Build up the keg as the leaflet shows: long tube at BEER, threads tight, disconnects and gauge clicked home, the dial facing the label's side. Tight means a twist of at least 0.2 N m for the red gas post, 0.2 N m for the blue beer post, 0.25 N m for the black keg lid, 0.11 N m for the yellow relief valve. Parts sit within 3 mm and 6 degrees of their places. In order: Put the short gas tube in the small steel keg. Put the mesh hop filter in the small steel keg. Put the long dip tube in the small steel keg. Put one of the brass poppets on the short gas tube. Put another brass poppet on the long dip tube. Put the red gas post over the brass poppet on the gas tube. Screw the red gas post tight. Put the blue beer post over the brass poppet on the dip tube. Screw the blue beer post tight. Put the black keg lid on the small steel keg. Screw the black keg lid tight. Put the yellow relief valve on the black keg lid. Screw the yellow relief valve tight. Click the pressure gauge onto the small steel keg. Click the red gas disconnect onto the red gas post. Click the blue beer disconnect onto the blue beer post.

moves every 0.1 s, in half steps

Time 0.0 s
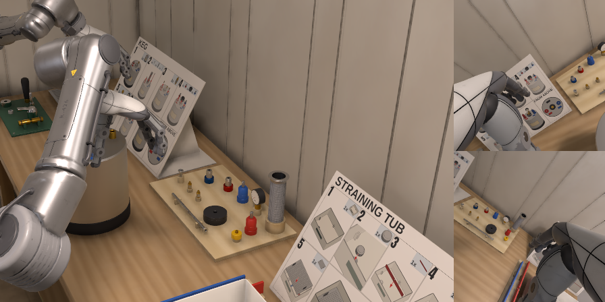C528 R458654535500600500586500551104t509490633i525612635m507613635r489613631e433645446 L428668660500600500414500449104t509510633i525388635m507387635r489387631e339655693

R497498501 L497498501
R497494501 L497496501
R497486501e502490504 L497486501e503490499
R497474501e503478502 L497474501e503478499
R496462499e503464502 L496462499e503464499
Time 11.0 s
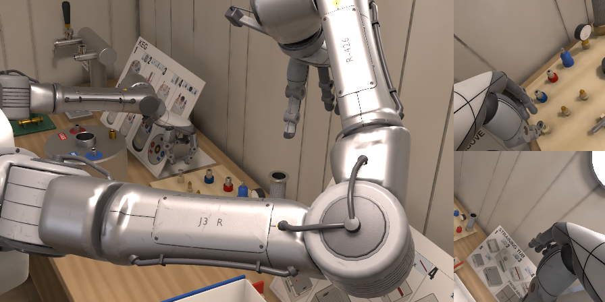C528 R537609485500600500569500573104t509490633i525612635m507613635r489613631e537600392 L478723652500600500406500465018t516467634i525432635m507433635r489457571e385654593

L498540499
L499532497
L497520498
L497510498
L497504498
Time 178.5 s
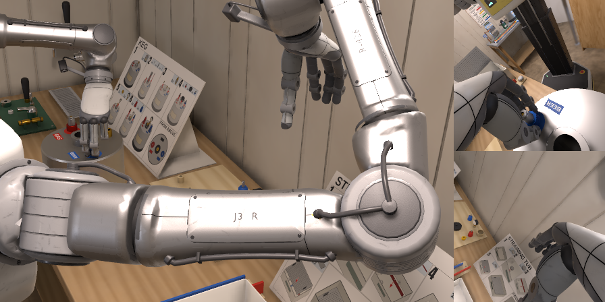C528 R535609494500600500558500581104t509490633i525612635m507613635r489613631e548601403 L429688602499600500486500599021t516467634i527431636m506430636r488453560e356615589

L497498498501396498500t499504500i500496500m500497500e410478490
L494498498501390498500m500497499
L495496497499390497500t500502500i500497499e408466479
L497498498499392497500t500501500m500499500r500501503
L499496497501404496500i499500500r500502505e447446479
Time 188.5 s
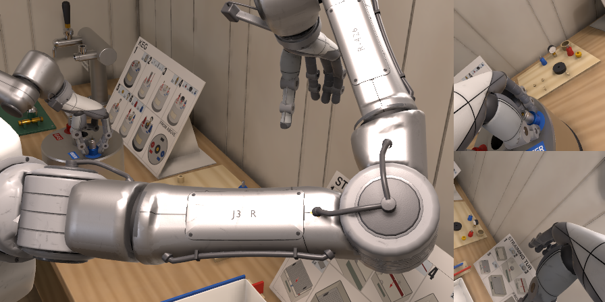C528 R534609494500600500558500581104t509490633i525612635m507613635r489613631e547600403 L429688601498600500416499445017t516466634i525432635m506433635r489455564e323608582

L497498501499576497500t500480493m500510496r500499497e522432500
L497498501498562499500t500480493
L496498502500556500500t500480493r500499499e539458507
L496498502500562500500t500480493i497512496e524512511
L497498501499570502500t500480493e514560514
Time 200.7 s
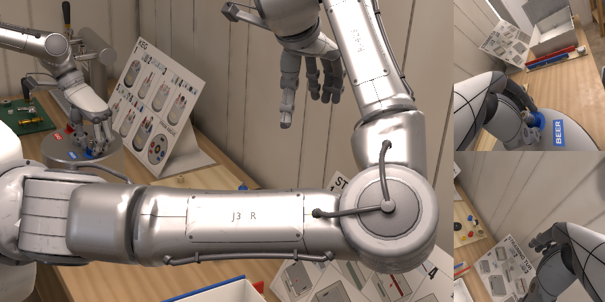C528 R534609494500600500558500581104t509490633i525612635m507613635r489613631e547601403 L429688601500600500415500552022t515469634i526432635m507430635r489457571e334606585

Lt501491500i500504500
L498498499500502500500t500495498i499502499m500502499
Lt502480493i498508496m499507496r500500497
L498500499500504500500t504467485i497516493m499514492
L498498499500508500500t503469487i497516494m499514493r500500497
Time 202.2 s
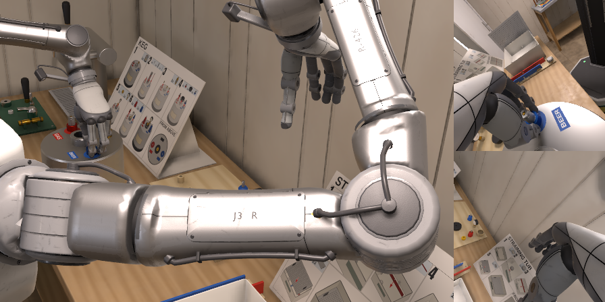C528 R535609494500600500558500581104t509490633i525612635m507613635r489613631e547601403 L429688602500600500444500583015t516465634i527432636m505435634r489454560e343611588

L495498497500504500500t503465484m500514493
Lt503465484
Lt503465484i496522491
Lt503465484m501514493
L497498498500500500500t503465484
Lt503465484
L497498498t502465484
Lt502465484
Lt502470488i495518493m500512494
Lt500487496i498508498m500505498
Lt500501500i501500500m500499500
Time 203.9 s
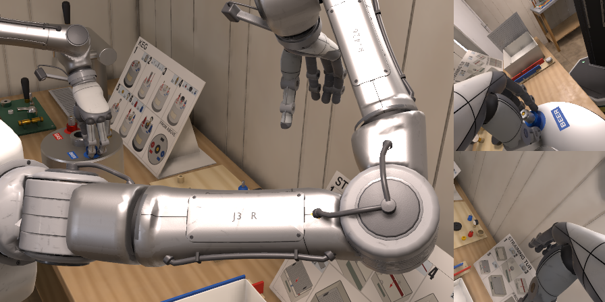C528 R534609494500600500558500581104t509490633i525612635m507613635r489613631e547601403 L429688602500600500445500583026t515471634i528427635m506429635r489454561e344612588

Lt499503500i498497499m501494500r500503507
Li498500500m501498500r500502507
Lr500501505
Lr500500504
hold
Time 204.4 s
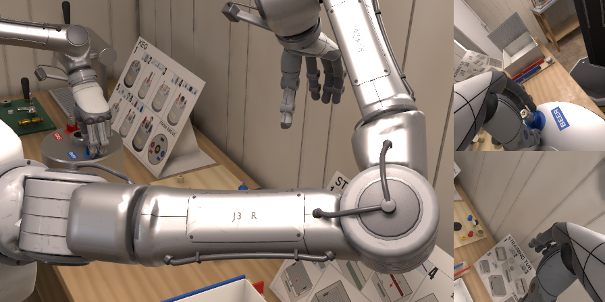C528 R534609494500600500558500581104t509490633i525612635m507613635r489613631e547601403 L429688602500600500445500583030t515472634i526426635m507426635r489457571e344612588

hold
L498494496t499504500i500496500m500496500
L498488496t499508500i500492500m500493500
L497478498t498510500i500489500m500490500
L498470499t498511500i500489500m500489500
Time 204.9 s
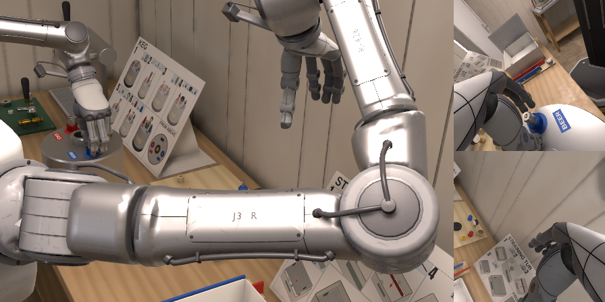C528 R534609494500600500558500581104t509490633i525612635m507613635r489613631e547601403 L429685602500600500445500583047t513481634i526417635m507417635r489456571e343611588

L507456500500496500500t498511500i500489500m500489500
L522450500500488500500t498511500i500489500m500489500
L554468502500472500500t498511500i500489500m500489500
L588494506500458500500t498511500i500489500m500489500e555494508
L604516507500452500500t499509500i500492500m500492500
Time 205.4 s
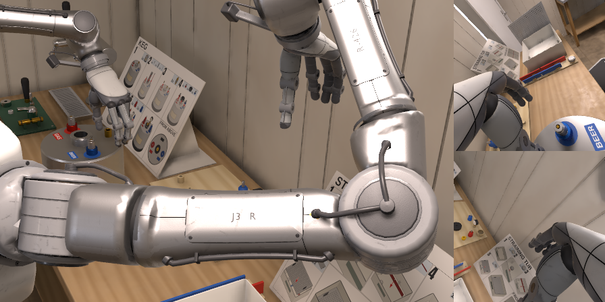C528 R534609494500600500558500581104t509490633i525612635m507613635r489613631e547601403 L442678603500600499427500569082t511498634i526400635m507400635r489456571e348607588

L608524507500450500500
L605530508501450498500
L604532507502450497500e572502500
L602534506504450498500
L602536506504448498500
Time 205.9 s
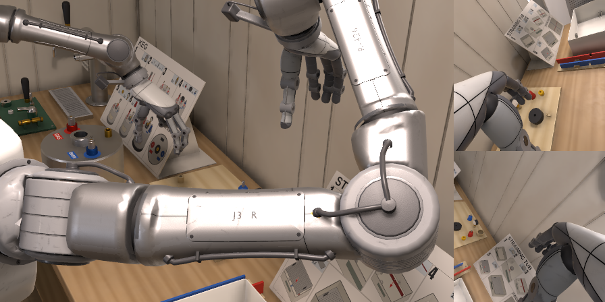C528 R534609494500600500558500581104t509490633i525612635m507613635r489613631e547601403 L470687605499600499405499530088t510501634i526397635m507397635r489456571e367608589

L598546505504448498500
L595552506502450497500
L589562507502450497500e609502474
L582572507504450498500e614508466
L570578506504450498500
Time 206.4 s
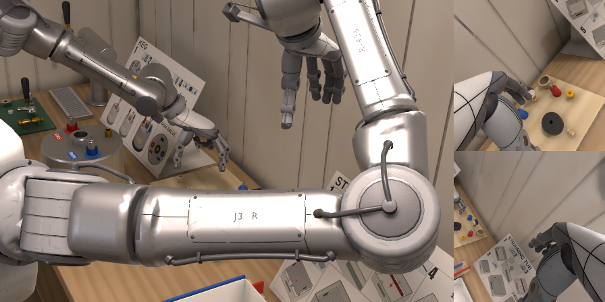C528 R535609494500600500558500581104t509490633i525612635m507613635r489613631e547601403 L494703607499600499401498485088t510501634i526397635m507397635r489456571e392608583

L557586502504452498500
L538586501504456498500
L523580501504462498500
L511564502502470497500
L503548499502478497500
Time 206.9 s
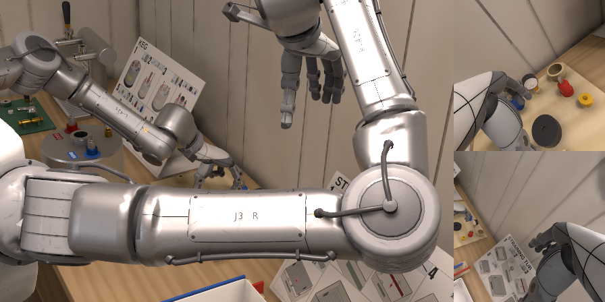C528 R534609494500600500558500581104t509490633i525612635m507613635r489613631e547601403 L502722607499600499412499453088t510501634i526397635m507397635r489456571e404627578

L498530499
L497520498501494498500
L496510499
L496504499
hold
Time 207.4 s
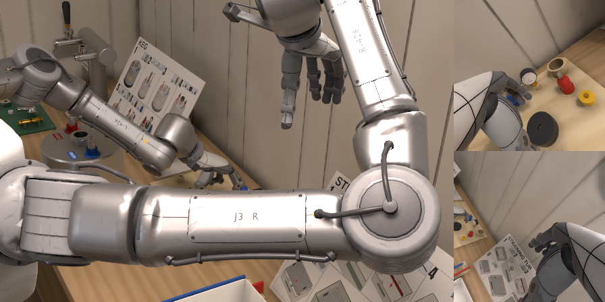C528 R535609494500600500558500581104t509490633i525612635m507613635r489613631e547601403 L502726607500600500414500449088t510501634i526397635m507397635r489456571e404633577

hold
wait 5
L494520498t501497500i500504500m500504500
L494542498t501493500i500508500m500507500
L495546497t502490500i500511500m500510500
L497530498t502489500i500511500m500511500
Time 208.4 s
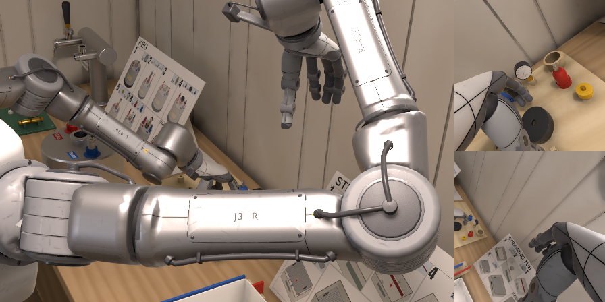C528 R535609494500600500558500581104t509490633i525612635m507613635r489613631e547601403 L502732607500600499414500449078t511497634i526403635m507402635r489456571e405639575

L496516499t502489500i500511500m500511500
L497508498t502489500i500511500m500511500
Lt501491500i500505500m500505500
Lt500501500i500500501m500500501
Lt500495500i500502500m500502500r500500499
Lt500489499i499506499m500505499r500500497
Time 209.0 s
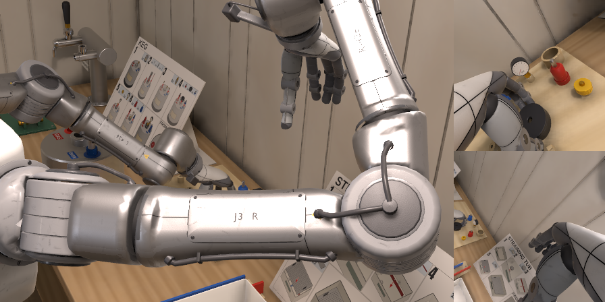C528 R535609494500600500558500581104t509490633i525612635m507613635r489613631e547601403 L502735607500600500414500449056t513486634i526415636m507414636r489456571e405641574

Lt501484498i499508499m500507498
Lt501485498r500500497
Lt501483498i499509499m500509498r500500497
Lt501483498r500500497
Lt501484498r500500497
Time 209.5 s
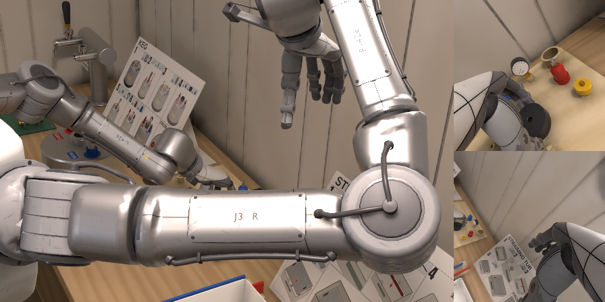C528 R535609494500600500558500581104t509490633i525612635m507613635r489613631e547601403 L502735608500600500414500449053t513485634i526416636m507415635r489456566e405641574

L497492498t501483498r500499497
L497484498t501483498r500499497e504488501
L494472498500494500500t501483498r500499497e501480506
L491462499500488500500t501483498e493474510
L478446500500480500500t501483498r500499498e479466520
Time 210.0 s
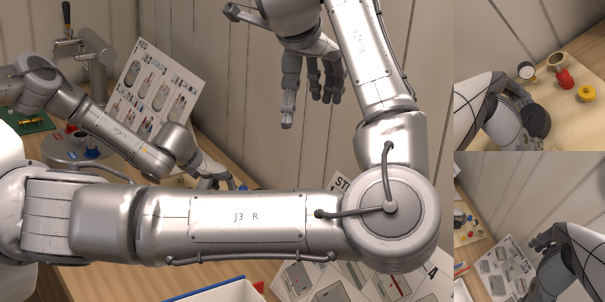C528 R535609494500600500558500581104t509490633i525612635m507613635r489613631e547601403 L501730608500600500417500444053t513485634i526416636m507415635r489455562e403637576

L464430503500474500500t501483498
L449416504500468500500t501483498r500499499
L435414504500464500500t501483498
L426412506499460502500t501483498e446436527
L422416505499460502500t501483498e449434522
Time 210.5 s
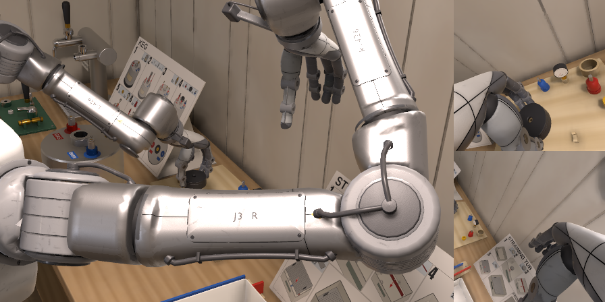C528 R534609494500600500558500581104t509490633i525612635m507613635r489613631e547601403 L489710609501600501435501424053t513485634i526416636m507415635r489454560e389624584

L419420506499460502500t501483498
L415424508499462502500t501483498
L414424510498462503500t501483498
L412428509498460503500t501483498e451442505
L412426509499460502500t501483498
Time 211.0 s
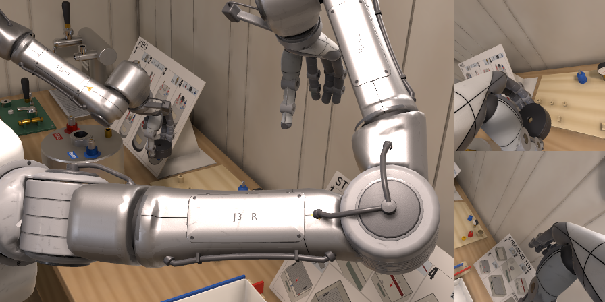C528 R534609494500600500558500581104t509490633i525612635m507613635r489613631e547601403 L465689611501600501469501405053t513485634i526416636m507415635r489454560e373609588

L411428508498460503500t501483498
L410430509498460503500t501483498
L405434509498460503500t501483498
L402440509499460502500t501483498e447456493
L401446508499460502500t501483498e446456490
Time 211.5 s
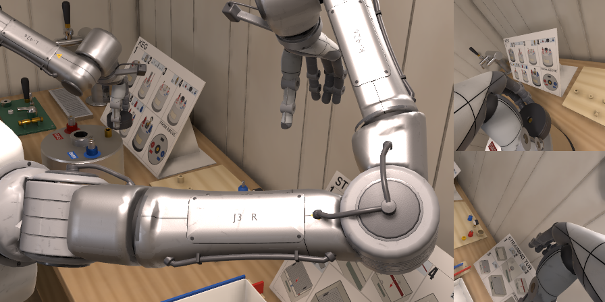C528 R534609494500600500558500581104t509490633i525612635m507613635r489613631e547601403 L442672614502600501505501400053t513485634i526416636m507415635r489454560e357597587

L397462510498460503500t501483498
L397484510498462503500t501483498
L415518508498464503500t501483498
L439548505499468502500t501483498
L466554504501476503500t500483498
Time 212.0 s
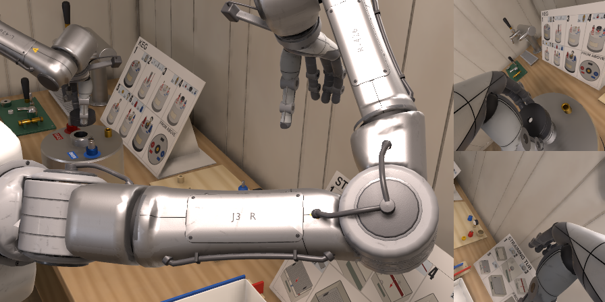C528 R534609494500600500558500581104t509490633i525612635m507613635r489613631e547601403 L421675616501600500536500407053t513485634i526416636m507415635r489454560e345595586

L484544502501484503500t500483498
L496528499499490502500t500483498
L498518496499494502500t500483498
L498508496t500483498e511500502
Lt500483498
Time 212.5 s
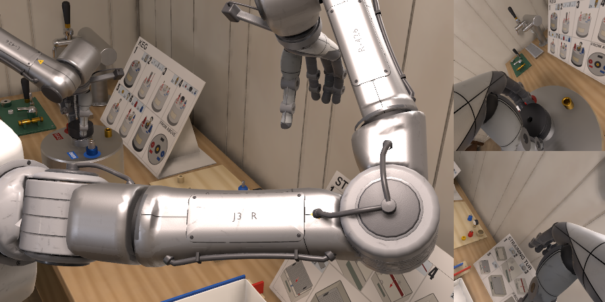C528 R534609494500600500558500581104t509490633i525612635m507613635r489613631e547601403 L420681616500600500542500409053t513485634i526416636m507415635r489454560e347599587

Lt500483498
Lt500483498
Lt500483498
Lt500483498
L498498499t500483498
Lt500483498
L500498500t500483498
L500498500501500498500t500483498
Lt500483498
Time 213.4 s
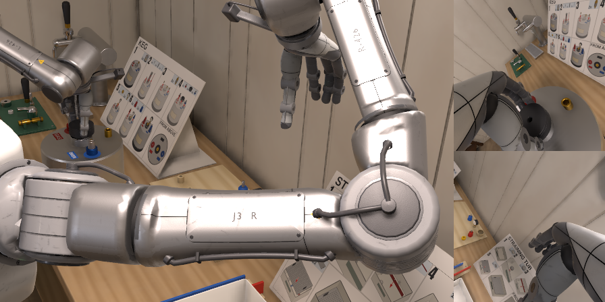C528 R534609494500600500558500581104t509490633i525612635m507613635r489613631e547601403 L421681616500600500542500409053t513485634i526416636m507415635r489454560e347599587

Lt500483498i500509499
Lt500483498
Lt500483498
L497500498t500483498
Lt500483498
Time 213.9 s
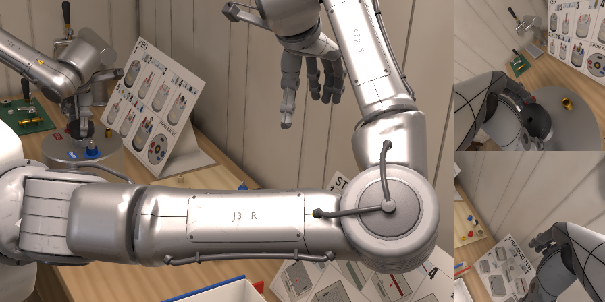C528 R534609494500600500558500581104t509490633i525612635m507613635r489613631e547601403 L421681616500600500542500409053t513485634i526416636m507416635r489454560e347599587

L497502498t500483498
L497504498t500483498
L497504498t500483498
L498506499t501483498
L498506499t501483498
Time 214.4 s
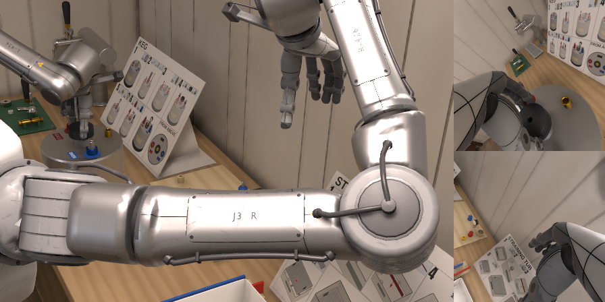C528 R534609494500600500558500581104t509490633i525612635m507613635r489613631e547601403 L420682616500600500542500409053t513485634i526416636m507416635r489454560e347599587

L498508499t501483498
L497508498t501483498
L497510498t501483498m499508499
L498508499t501483498
L498506499t501483498
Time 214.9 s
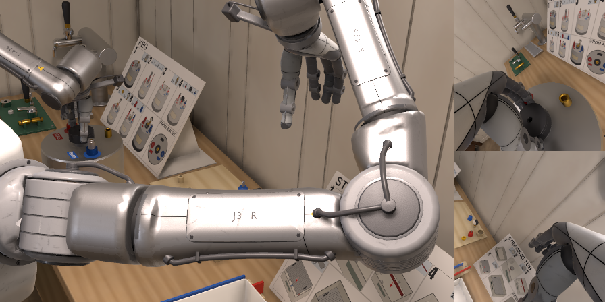C528 R534609494500600500558500581104t509490633i525612635m507613635r489613631e547601403 L420685616500600500542500409053t513485634i526416636m507415636r489454560e348601587

L499504497t501483497
Lt501483498i498509499
Lt501484498
Lt501484498
Lt501484498
Lt501484498
L498502496500506500500t501484498
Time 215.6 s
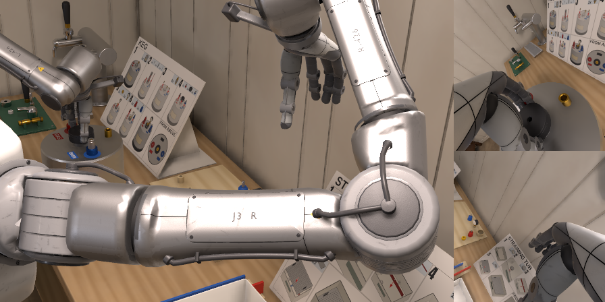C528 R534609494500600500558500581104t509490633i525612635m507613635r489613631e547601403 L420685616500600500542500409053t513484634i526416636m507415636r489454560e348601588

L499502497500518500500t501484498
L498502496500538500500t500484498
L498502496500556500500t500484498e455494492
L497502498498580499500t500484498
L498502496498604499500t500484498
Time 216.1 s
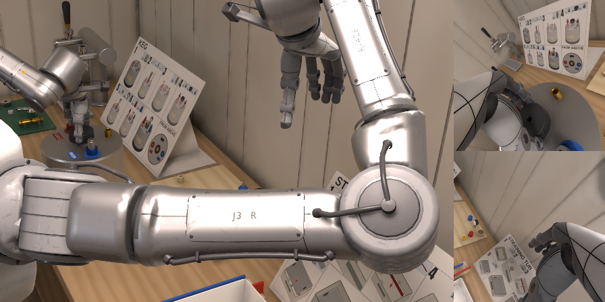C528 R534609494500600500558500581104t509490633i525612635m507613635r489613631e547601403 L420685616500600500503500400053t513484634i525416636m506415636r489454560e338600586

L496502495498618499500t500484498e414492471
L493502496498622499500t500484498
L495500497499612497500t500484498
L495500497499592497500t500485498e484470487
L496502495498580499500t500484498
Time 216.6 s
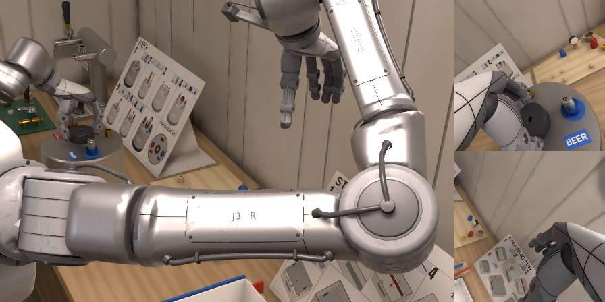C528 R534609494500600500558500581104t509490633i525612635m507613635r489613631e547601403 L420685616499600500418499442053t513484634i525415636m506415636r489454560e323595580

L496502495498568499500t500485498e550428500
L495500497498550499500t499485498
L496500499500534500500t499485498e558446503
L496500499502528501500t499485498
L495500497502528501500t499485498
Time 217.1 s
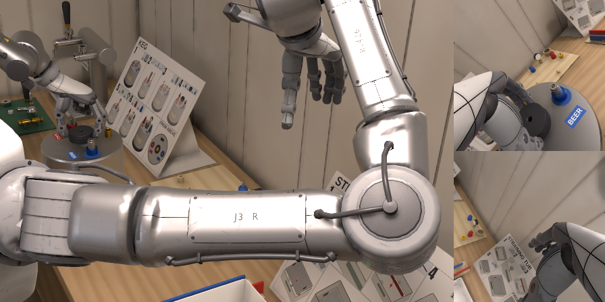C528 R535609494500600500558500581104t509490633i525612635m507613635r489613631e547601403 L420685616500600500402500482053t513484634i525415636m506415636r489454560e332582579

L494500498499528502500t499485498
L494500498499530502500t499484498
L495500497500530500500t499485498
L495500497500532500500t499485498m501510498
L496500499499558502500t499485498e521552519
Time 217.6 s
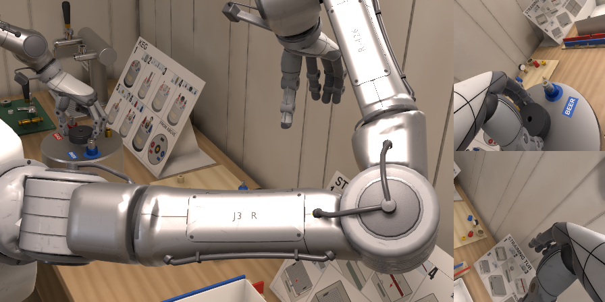C528 R534609494500600500558500581104t509490633i525612635m507613635r489613631e547601403 L420685616500600501400500509053t513484634i525415636m506415636r489454560e329592581

L496500499499588502500t499485498
L496500499499610502500t498485498e575562531
L496500499499618502500t498485498
L496500499499620502500t498485498e615548526
L496500499501620503500t498485498
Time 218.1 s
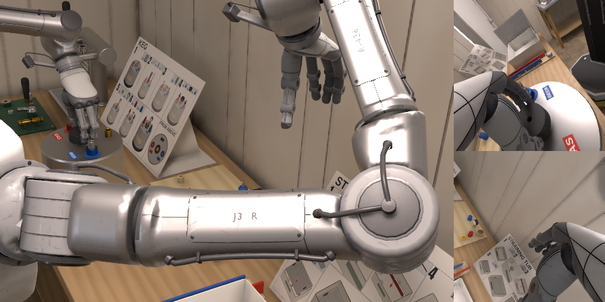C528 R535609494500600500558500581104t509490633i525612635m507613635r489613631e547601403 L420685616501600500440500580053t513484634i525415636m507415636r489454560e346607588

L496498499501588503500t498485498
L496498499501540503500t498484498e553508504
Lt498484498m500509498
Lt498483498
L497498498500500500500t498483498
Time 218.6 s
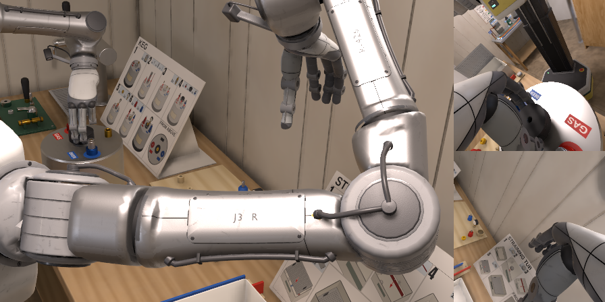C528 R534609494500600500558500581104t509490633i525612635m507613635r489613631e547601403 L420685616501600500486500599053t513485634i525416636m507416636r489454560e357609589

Lt498483498m500508498
Lt498483498
Lt498483498
Lt498483498
L496498499500498500500t499491499i500504499m500504499
L496498502502496501500t500499500i499500500m500501500
L496498502502486501500t500501500i500499500m500499500
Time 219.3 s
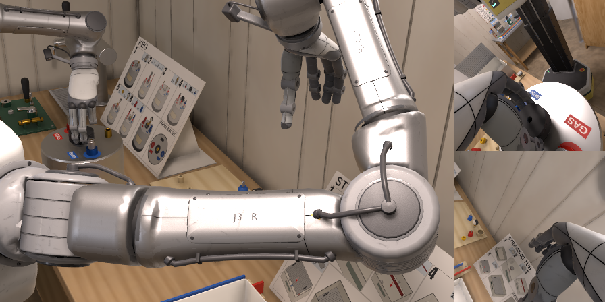C528 R534609494500600500558500581104t509490633i525612635m507613635r489613631e547601403 L420685616501600500485500599054t513485634i526416636m507415636r489454560e357609589

L496498499500468500500
L496500499500442500500t500501500i500500499m500500499
L498500499500414500500t500502500i500499500m500500499e430480489
L498498499501394498500t499505500i500495500m500496500r500500501
L498496499501388498500i500493500m500494500r500502505e410456476
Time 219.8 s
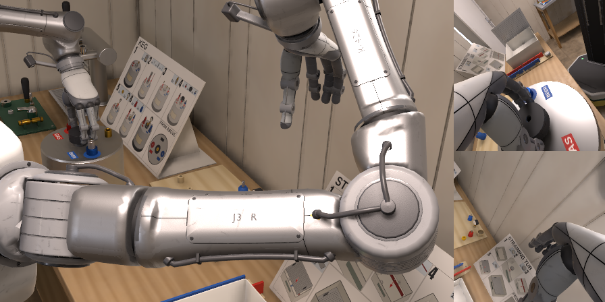C528 R534609494500600500558500581104t509490633i525612635m507613635r489613631e547601403 L420686616498600500433499574060t512488634i526412636m507411635r489454560e342605587

L498496496501390496500t500502500m500494500r500501506
L499498497502398497500i500498500m500498500r500501506e443446474
L501498496502410497500m500501500r500501506e472434477
L503496495501436496500i500501500
L503496495501458496500i500501500r500501503
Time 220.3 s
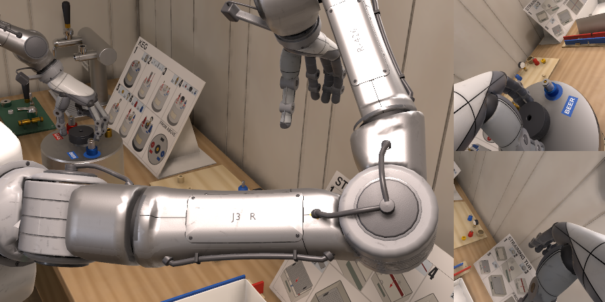C528 R534609494500600500558500581104t509490633i525612635m507613635r489613631e547601403 L420685616499600500400499500066t512490634i526408636m507408636r489456570e330590581

L501498498501470498500
L498498499501472498500r500500501
L497498501503474499500e533454493
L500498493501476498500
L502500489498476499500
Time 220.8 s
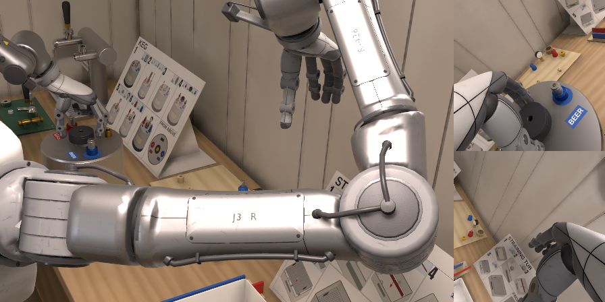C528 R534609494500600500558500581104t509490633i525612635m507613635r489613631e547601403 L420685616499600500403499475066t512490634i526408636m507408636r489456571e334580579

L496500495498472499500
L494500501501452498500
L497500501503428499500
L499498502503410499500
L502496501502398497500e522536517
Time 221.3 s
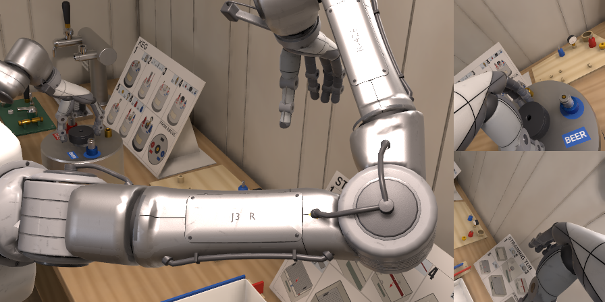C528 R534608494500600500558500581104t509490633i525612635m507613635r489613631e547601403 L420686616499600499428499431066t512490634i526408636m507408636r489456571e323596580

L503498499501392498500
L503498499502388501500e578514531
L501500498502388501500
L501500498501388503500e609510527
L498500496499404504500
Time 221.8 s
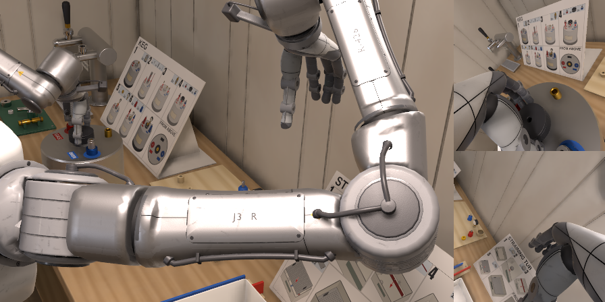C528 R534609494500600500558500581104t509490633i525612635m507613635r489613631e548601403 L420686617502600500519499402066t512490634i526408636m507408636r489456571e341601586

L498498496499446504500
Lm498498500
hold
hold
Lt500499500i500503500m499502500
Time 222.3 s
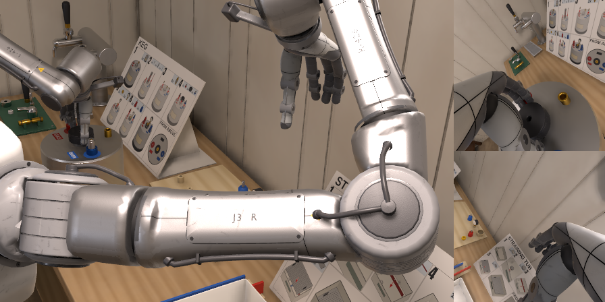C528 R534609494500600500558500581104t509490633i525612635m507613635r489613631e547601403 L420685616500600500542500409065t512490634i526408636m507411635r489456571e348601587

L499500502500502500500t501495500i500506500m500505500
L497500501t501492500i500505500m500505500
L496500499500504500500t501491500i500505500m500505500
L497498498500506500500t500501500i500505500m500499500
L498498499500510500500t500497500i500502500m500502500
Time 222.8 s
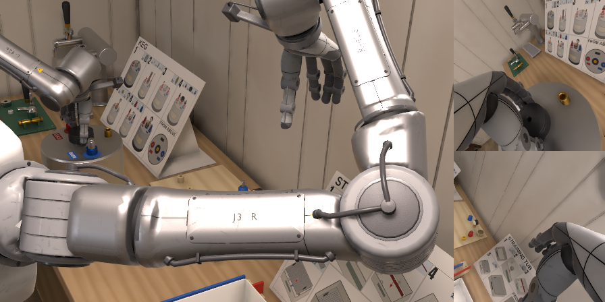C528 R534609494500600500558500581104t509490633i525612635m507613635r489613631e547601403 L420686616500600500539500408055t513486634i526415636m507414636r489456571e347601587

L498500499500528500500t500491499i499504500m500505499r500500497e481494497
L498500499500550500500t501483498i499506499m500508498
L497498498500578500500t501484498i499507499r500500497
L497498498499598497500t501483497i500509499m500509498r500500497e414494478
L497498498499608497500t501483497r500500497
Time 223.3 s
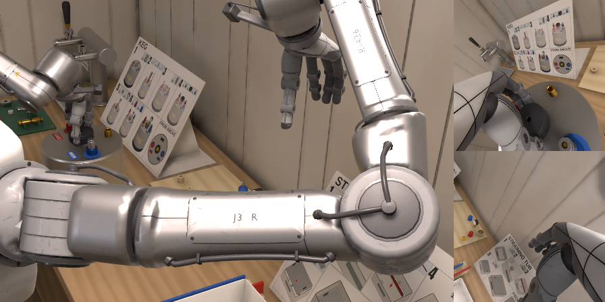C528 R534609494500600500558500581104t509490633i525612635m507613635r489613631e547601403 L420686616499600500487500401053t513484634i526416635m507415635r489456568e335600585

L497498498499610497500t501483497r500500497
L497498498498612499500t501483498i499508499r500499497e446480476
L498500496498606499500t501483498r500499497
L497498498499578497500t501484498r500499497e503464492
L497498498499548497500t501483498r500499497
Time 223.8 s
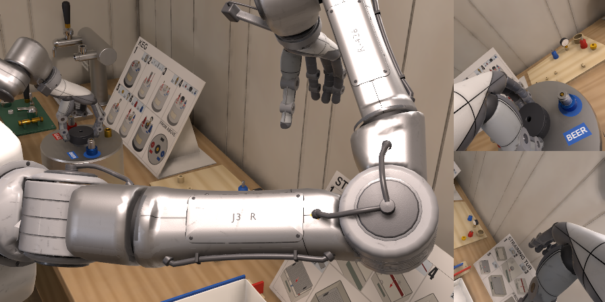C528 R534609494500600500558500581104t509490633i525612635m507613635r489613631e547601403 L420686616499600500414499449052t513484634i526416635m507415635r489455563e324594580

L498498499498532499500t501484498
L499498497498528499500t501484498r500499499
L498498496500526500500t501483498r500499499
L498500496500528500500t501483498
L496498502502526501500t501484498e561448502
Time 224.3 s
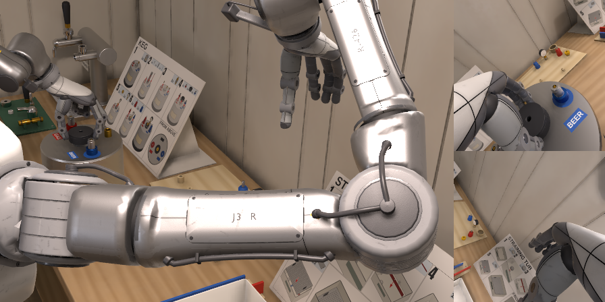C528 R534609494500600500558500581104t509490633i525612635m507613635r489613631e547601403 L420686616500600500403500474052t513484634i526416635m507415635r489454560e332583579

L497498501502528501500t500484498e529492507
L499500497501536503500t500484498
L497498498499544502500t501484498
L496498499499548502500t501483497
L496498499498548499500t501483497
